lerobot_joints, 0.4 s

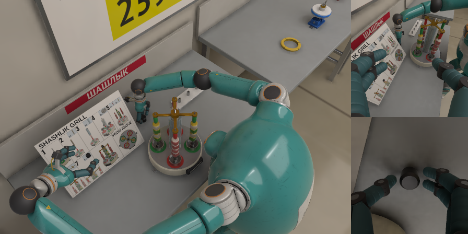R joints 83 26 -70 44 -100 79 -72, 607 -127 26, 0 -1 -100, 28 -96 1, 41, tips 0 -29 145, 12 29 146, -12 29 146. L joints 68 83 -25 69 -35 97 -153, 472 346 451, 9 -88 -47, -100 -10 0, 73, tips 0 45 146, 12 -44 147, -12 -44 147. Torso joints 473. Base. Camera -37 625 1334, 31 -51 -80, -86 -51 0
{"right_j1.pos": 83.1, "right_j2.pos": 25.8, "right_j3.pos": -70.4, "right_j4.pos": 44.1, "right_j5.pos": -100.5, "right_j6.pos": 79.3, "right_j7.pos": -71.6, "right_grip.pos": 33, "right_thumb_x.pos": 0.0, "right_thumb_y.pos": -29.4, "right_thumb_z.pos": 144.6, "right_index_x.pos": 11.5, "right_index_y.pos": 29.0, "right_index_z.pos": 145.8, "right_middle_x.pos": -11.5, "right_middle_y.pos": 29.1, "right_middle_z.pos": 146.3, "left_j1.pos": 67.7, "left_j2.pos": 83.3, "left_j3.pos": -24.9, "left_j4.pos": 68.6, "left_j5.pos": -35.4, "left_j6.pos": 97.4, "left_j7.pos": -153.0, "left_grip.pos": 58, "left_thumb_x.pos": 0.0, "left_thumb_y.pos": 45.4, "left_thumb_z.pos": 145.7, "left_index_x.pos": 11.5, "left_index_y.pos": -44.2, "left_index_z.pos": 146.9, "left_middle_x.pos": -11.5, "left_middle_y.pos": -44.3, "left_middle_z.pos": 146.6, "t1.pos": 473.0, "forward.pos": 0.0, "left.pos": 0.0, "turn_left.pos": 0.0}

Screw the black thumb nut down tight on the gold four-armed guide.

{"right_j1.pos": 83.0, "right_j2.pos": 25.9, "right_j3.pos": -70.4, "right_j4.pos": 44.2, "right_j5.pos": -100.5, "right_j6.pos": 79.2, "right_j7.pos": -71.5, "right_grip.pos": 27, "right_thumb_x.pos": 0.0, "right_thumb_y.pos": -26.2, "right_thumb_z.pos": 145.4, "right_index_x.pos": 11.5, "right_index_y.pos": 25.6, "right_index_z.pos": 146.7, "right_middle_x.pos": -11.5, "right_middle_y.pos": 25.0, "right_middle_z.pos": 146.8, "left_j1.pos": 67.7, "left_j2.pos": 83.3, "left_j3.pos": -24.9, "left_j4.pos": 68.6, "left_j5.pos": -35.4, "left_j6.pos": 97.4, "left_j7.pos": -153.0, "left_grip.pos": 58, "left_thumb_x.pos": 0.0, "left_thumb_y.pos": 45.6, "left_thumb_z.pos": 145.7, "left_index_x.pos": 11.5, "left_index_y.pos": -44.5, "left_index_z.pos": 146.9, "left_middle_x.pos": -11.5, "left_middle_y.pos": -44.6, "left_middle_z.pos": 146.6, "t1.pos": 473.0, "forward.pos": 0.0, "left.pos": -0.1, "turn_left.pos": 0.0}
